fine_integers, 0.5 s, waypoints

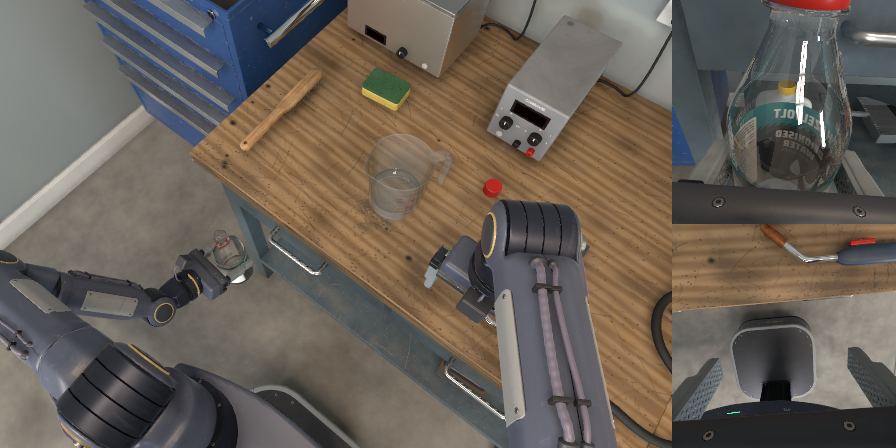R 436 -92 1049, 0 0 -100, 0 -100 0, 110. L 376 389 609, 94 -8 -34, -9 -100 0, 71. Camera 186 -63 1683, 33 26 -90, 62 -78 0
43588,-9239,104863,31406,-6,-26,11000,37619,38851,60889,25324,-1176,17733,7088

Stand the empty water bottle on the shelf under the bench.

43573,-9225,93044,31415,-7,-20,11000,37617,38847,49026,25327,-1169,17715,6229
